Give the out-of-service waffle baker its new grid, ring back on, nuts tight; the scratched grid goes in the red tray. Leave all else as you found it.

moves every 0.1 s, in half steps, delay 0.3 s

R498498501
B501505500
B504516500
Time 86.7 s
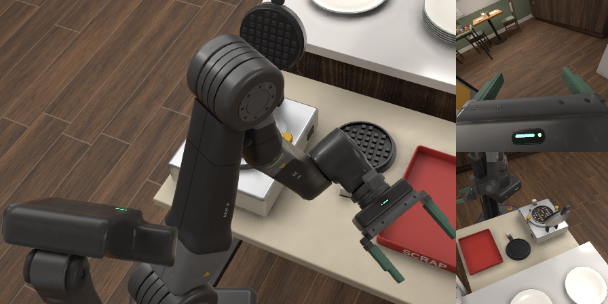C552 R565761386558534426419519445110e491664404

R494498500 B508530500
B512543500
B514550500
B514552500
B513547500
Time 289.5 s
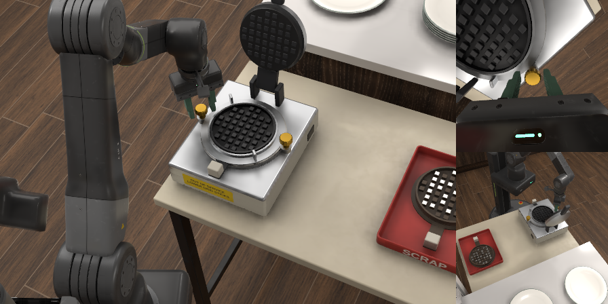C552 R462796509500600500416500446042e433673449

hold
R500500500502498499490
R500500500500500500490
R500500500500524500490
R500500500502568499500
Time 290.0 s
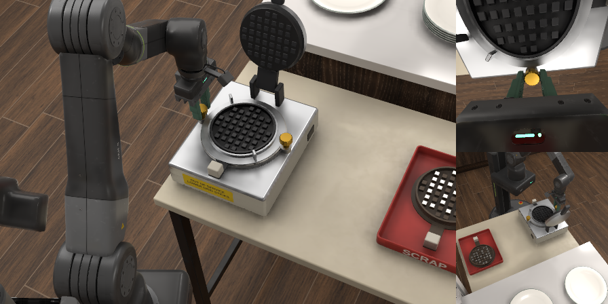C552 R461796509500600500451500413029e433673449

R500500500502600499500
R500500500500610500500
R500500500500612500500
R500500500500612500500
R500500500500610500500
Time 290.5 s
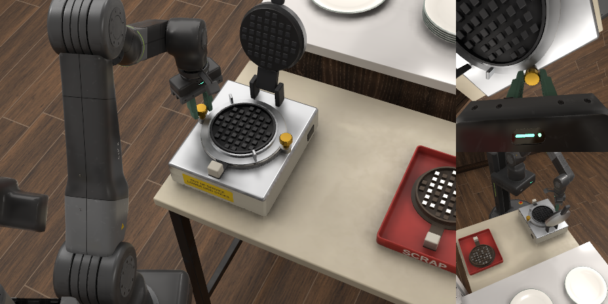C552 R461796509500600500413500451029e433673449

R502500499500610500500
R502500499500612500500
R502500499500612500500
R502500499500610500500
R502500499500610500500
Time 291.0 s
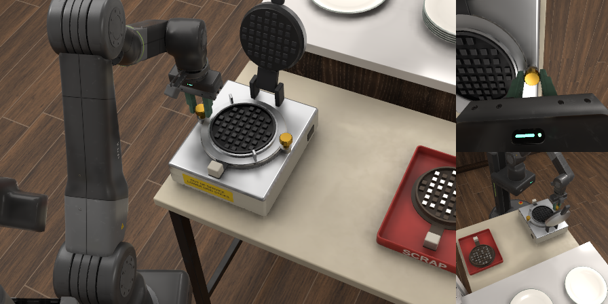C552 R461796509500600500419500559029e433673449

R502500499500612500500
R504500499500612500500
R504500499500612500500
R504500499500612500500
R503500497500612500500
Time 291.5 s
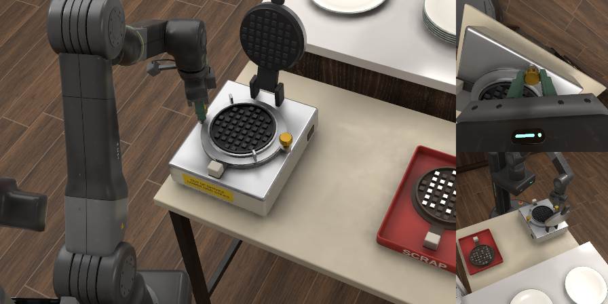C552 R461796509500600500510500599029e433673449

R503500497500612500500
R502500499500612500500
R500498500500612500500
R501498502500588500500
R501498502500544500500
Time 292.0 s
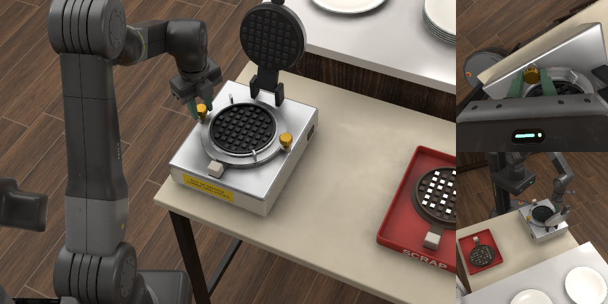C552 R461796509500600500591500542030e433673449

R502498499
hold
hold
R501498497502502499521
hold
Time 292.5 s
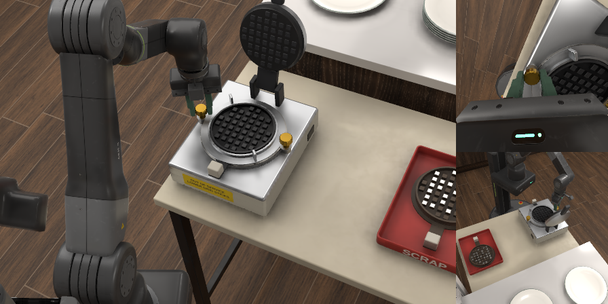C552 R461796509499600500600501504029e433673449

hold
R501498497499502498500
hold
hold
R499488498
R499470498
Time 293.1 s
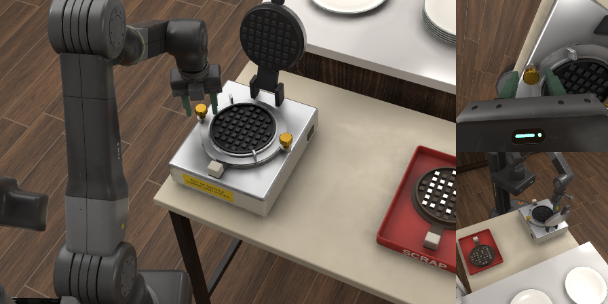C552 R462796509500600500600500503050e433673449

R501450491508502499500
R504436480520506498500
R506438467532508494500
R510452459540510493500
R511462456542510495500
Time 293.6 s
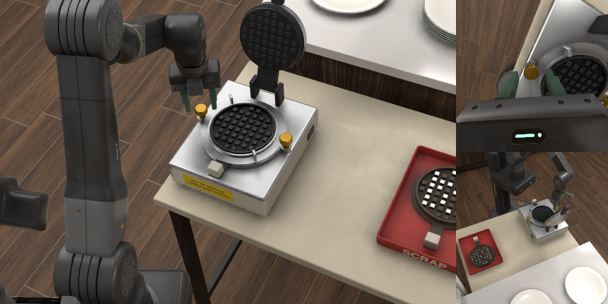C552 R462790509500600503600499502050e432670444

R511466456544510494500
R509466455544512494500
R509466455545510496500
R510468459541508497500
R509474463534508500500
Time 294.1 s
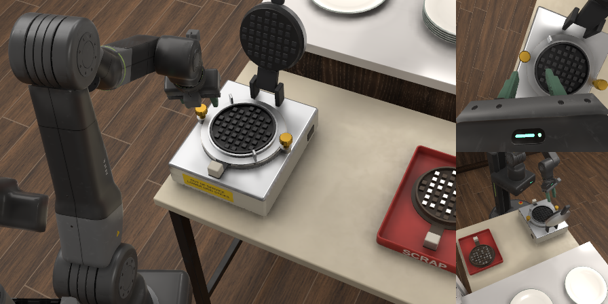C552 R464777498507592538600496492050e428659417

R505480471527506500500
R505484477521504500500
R503486482516502499500
R501488485515502500500
R501490491511502501500
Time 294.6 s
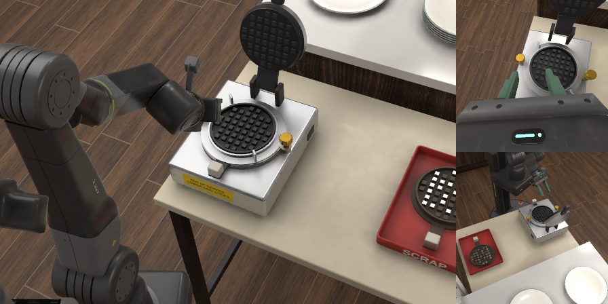C552 R467769487514571569598498482050e424655397

R501494497
R500498500502498499500
hold
hold
R498500501
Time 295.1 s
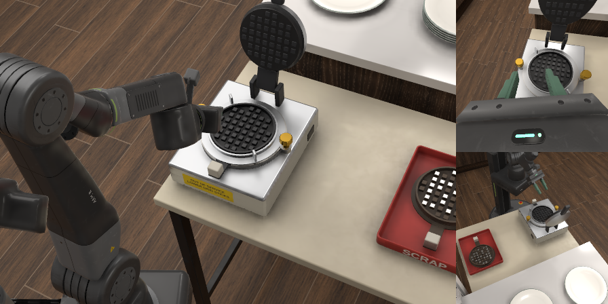C552 R468766484515564575598500480050e423655393

hold
hold
R498500501
hold
R498500501
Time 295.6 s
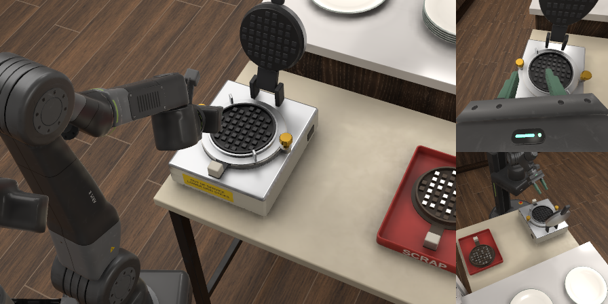C552 R468766485515564575598500481050e423655394

hold
hold
hold
hold
hold
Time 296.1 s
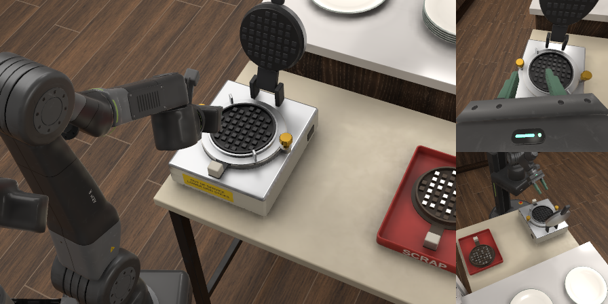C552 R467766485515564575598500481050e423655394

done
